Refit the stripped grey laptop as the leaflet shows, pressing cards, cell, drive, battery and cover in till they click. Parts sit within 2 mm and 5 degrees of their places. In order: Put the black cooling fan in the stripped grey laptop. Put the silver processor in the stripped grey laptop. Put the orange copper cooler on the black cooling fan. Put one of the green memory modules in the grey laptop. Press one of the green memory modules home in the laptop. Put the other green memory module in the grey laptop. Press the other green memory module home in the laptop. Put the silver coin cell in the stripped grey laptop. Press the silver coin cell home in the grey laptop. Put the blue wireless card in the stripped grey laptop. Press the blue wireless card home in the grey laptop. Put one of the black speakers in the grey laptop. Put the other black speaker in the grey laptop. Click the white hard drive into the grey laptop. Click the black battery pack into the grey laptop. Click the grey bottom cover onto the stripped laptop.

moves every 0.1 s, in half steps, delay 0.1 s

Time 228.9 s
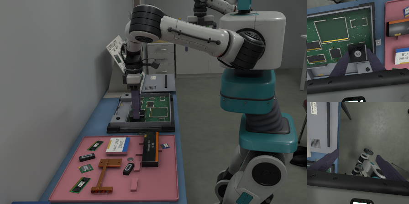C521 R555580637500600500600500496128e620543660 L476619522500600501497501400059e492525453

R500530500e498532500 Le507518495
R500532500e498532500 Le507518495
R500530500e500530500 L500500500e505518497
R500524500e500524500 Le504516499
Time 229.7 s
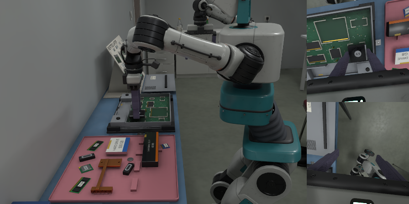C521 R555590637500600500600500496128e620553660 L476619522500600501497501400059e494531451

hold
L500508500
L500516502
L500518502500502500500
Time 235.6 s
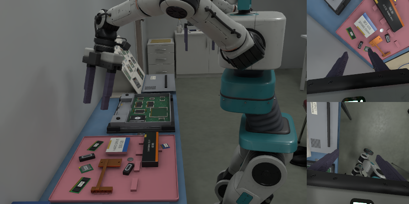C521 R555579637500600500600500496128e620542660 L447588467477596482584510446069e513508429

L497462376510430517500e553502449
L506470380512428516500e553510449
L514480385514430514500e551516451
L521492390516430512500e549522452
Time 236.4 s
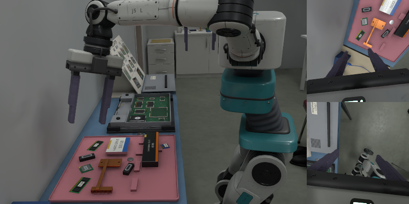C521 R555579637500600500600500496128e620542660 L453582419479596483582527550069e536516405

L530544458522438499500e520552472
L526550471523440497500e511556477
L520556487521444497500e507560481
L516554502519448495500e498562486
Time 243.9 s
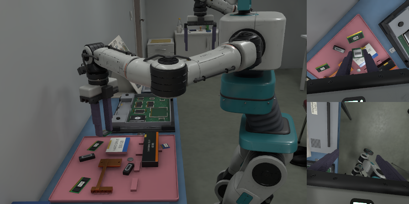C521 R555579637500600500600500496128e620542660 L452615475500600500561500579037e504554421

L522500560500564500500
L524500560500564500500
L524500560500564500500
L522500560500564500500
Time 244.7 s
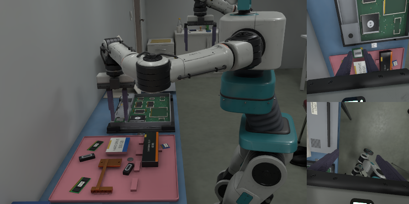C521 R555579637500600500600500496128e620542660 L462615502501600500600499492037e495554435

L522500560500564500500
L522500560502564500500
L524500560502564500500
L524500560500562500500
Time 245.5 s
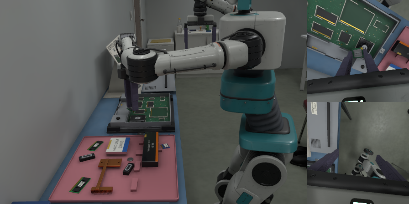C521 R555579637500600500600500496128e620542660 L472615529501600499548499412037e488554456

L521504555500558500500e495496550
L518512545500548500500e498504544
L514522532502536500500e500510530
L507528519502520500500e500510514
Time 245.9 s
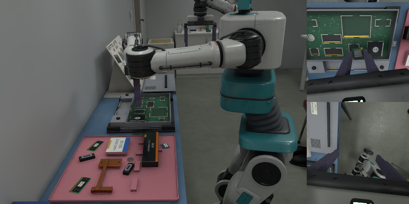C521 R555579637500600500600500496128e620542660 L477616540501600499507499400037e486554467

L503532506500508500500
L500524502
L500516500
L500508500
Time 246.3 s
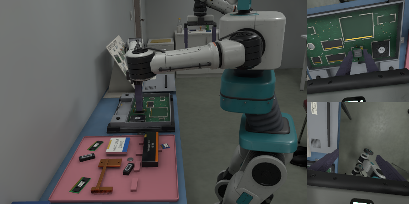C521 R555579637500600500600500496128e620542660 L478622543501600499497499400037e487557469

hold
hold
L498502502
L498506502
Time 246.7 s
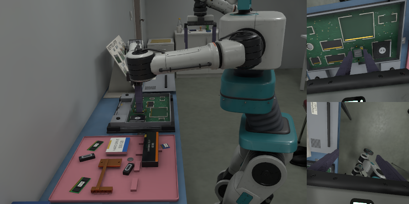C521 R555579637500600500600500496128e620542660 L478623543500600499497499400037e487557469

L500506502
L500504500
L500504500
L500506500
hold
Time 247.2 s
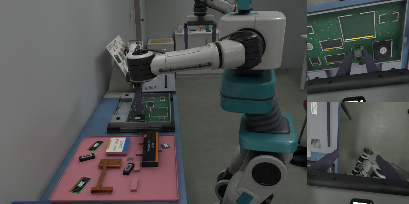C521 R555579637500600500600500496128e620542660 L477624544500600499497499400037e487558469

hold
L500504498
L498500498
L498502498
L498502498
L500502500
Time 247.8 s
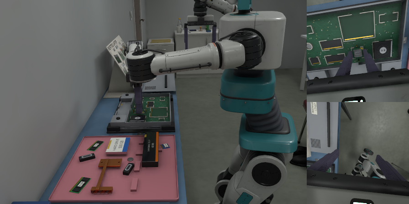C521 R555579637500600500600500496128e620542660 L477624543501600499497499400037e487558469

L500502500
hold
hold
L500502500500502500510
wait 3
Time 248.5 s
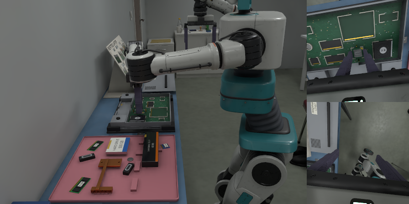C521 R555579637500600500600500496128e620542660 L477625543500600499496499400037e487558469

hold
hold
hold
hold
L500490500
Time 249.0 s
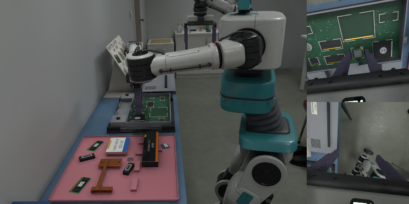C521 R555579637500600500600500496128e620542660 L477625543500600499496499400047e487558469

L500478498
L497466490
L495462475500500500510
L491466446
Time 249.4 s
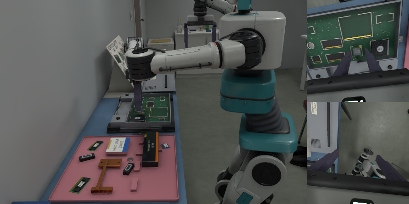C521 R555579637500600500600500496128e620542660 L477618541500600499496499400047e486555467

L487474421
L482486399
L480496384e525494392
L480500380e533494395
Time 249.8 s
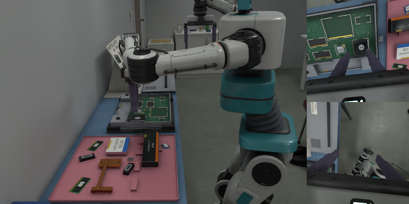C521 R555579637500600500600500496128e620542660 L474615523500600500496500400057e488554453

L480498380e540492401
L480498380
L480498380
L478500380
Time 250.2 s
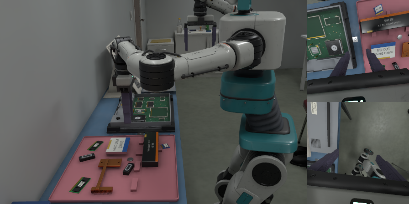C521 R555579637500600500600500496128e620542660 L469614496500600500496500400057e498553430

L478500380
L478498378
L480498380
L481502386
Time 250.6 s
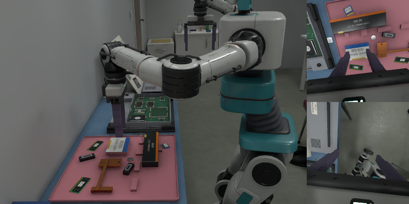C521 R555579637500600500600500496128e620542660 L465614469500600500496500400057e511552413

L482508399
L485518421
L491524446
L496524473
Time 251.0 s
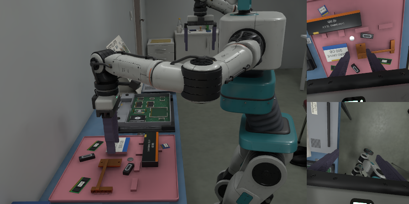C521 R555579637500600500600500496128e620542660 L462617449501600500496500400057e521551405

L497518492
L500510498
L500504500
hold
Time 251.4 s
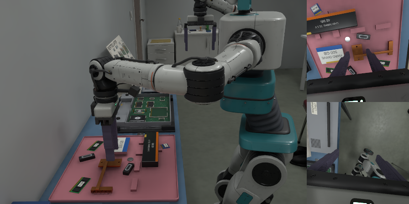C521 R555579637500600500600500496128e620542660 L461620447500600499496499400057e523552404

hold
L500510502
L499522504502500502500
L500530502
L500532500
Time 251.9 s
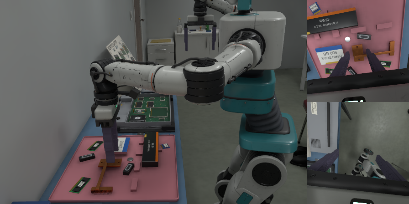C521 R555579637500600500600500496128e620542660 L461622447500600500496500400057e523552404

L500526500
L500516500
hold
hold
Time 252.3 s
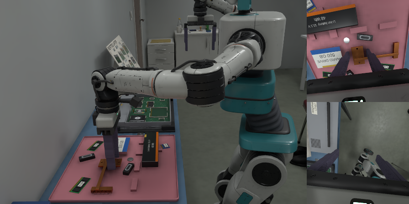C521 R555579637500600500600500496128e620542660 L461628447500600500496500400057e523553404

L500500500500500500469
hold
hold
hold
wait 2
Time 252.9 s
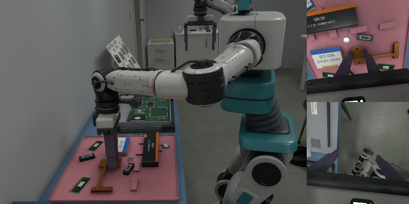C521 R555579637500600500600500496128e620542660 L461628447500600500496500400039e523553404

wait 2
L500490500
L500478500
L500460502
L501448506e496486499
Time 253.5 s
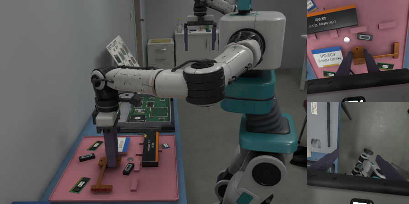C521 R555579637500600500600500496128e620542660 L461626447499600500496500400039e523553404

L505448525
L510456548
L516472577
L520486602
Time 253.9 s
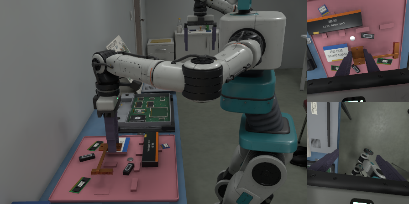C521 R555579637500600500600500496128e620542660 L463614455499600500496500400039e519551407

L523494614
L524498620500500498500e438500556
L526500621
L524500620
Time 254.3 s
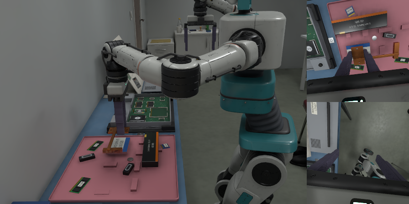C521 R555579637500600500600500496128e620542660 L467614477500600500496500400039e509552415

L524500620
L524500620
L524498622
L524498622e458498599
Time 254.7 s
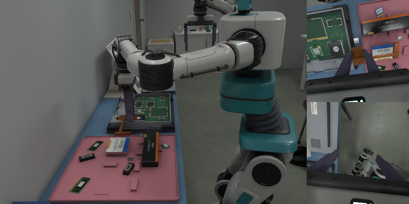C521 R555579637500600500600500496128e620542660 L472614504500600499496499400039e496553433

L524500620502502502500e466492602
L524502616
L520508602
L515514581
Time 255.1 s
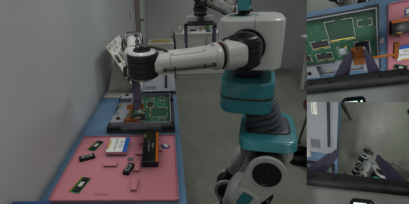C521 R555579637500600500600500496128e620542660 L478614533500600499495499400039e487553462

L509526550502500502500
L505530525
L503524510
L500516502
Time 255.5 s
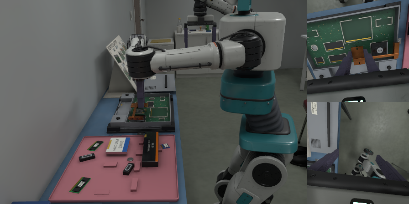C521 R555579637500600500600500496128e620542660 L480619543499600500496500400039e486555468

L500508498
hold
hold
L500500500
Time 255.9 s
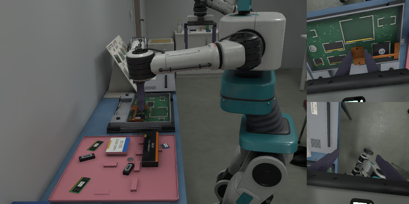C521 R555579637500600500600500496128e620542660 L480621543499600500496500400039e487556468

L500502500
L500504500
L500506500
L500508500
L500508500
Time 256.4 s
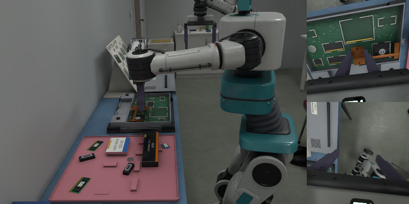C521 R555579637500600500600500496128e620542660 L480622543499600500496500400039e487557468

L500508500
L500510500
hold
hold
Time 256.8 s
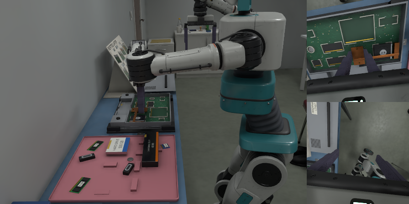C521 R555579637500600500600500496128e620542660 L480624543499600500496500400039e487558468

hold
L500500500500500500510
hold
hold
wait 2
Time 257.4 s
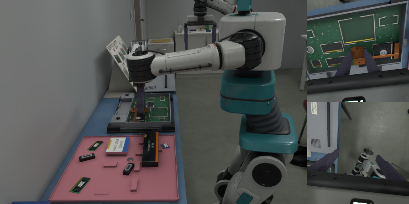C521 R555579637500600500600500496128e620542660 L480624543499600500495500400045e487558468

hold
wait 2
L500492500
L500482498500498500500
L495472491500494500500
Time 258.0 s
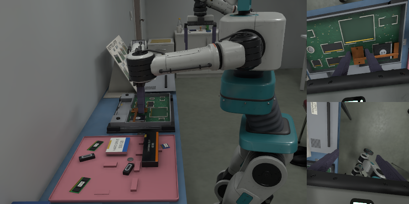C521 R555579637500600500600500496128e620542660 L480622543499600500496500400049e487557468

L488464482500490500500
L475466462500478498500
L464474441500466498500
L450484420500456498500e507486434
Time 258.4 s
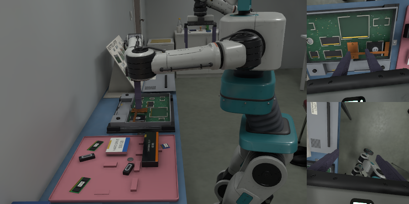C521 R555579637500600500600500496128e620542660 L476616537500600500509500400049e487555464

L442494407498448498500
L439500401498444500500
L439502401498442500500
L439500401500442500500
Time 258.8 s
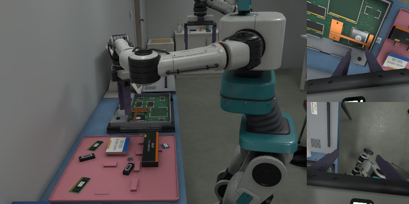C521 R555579637500600500600500496128e620542660 L463615516500600500547500412049e489553448

L439500401500442500500
L437500400498444500500e523492449
L439502403498446500500
L445508414498450502500
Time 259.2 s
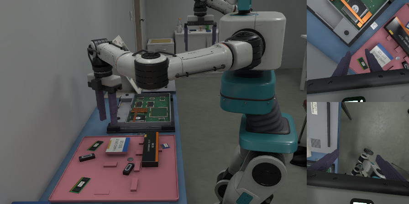C521 R555579637500600500600500496128e620542660 L450615494501600500580499440049e494553436

L456518427498458502500
L469526449500472500500
L482530469500484500500
L492528487500492502500
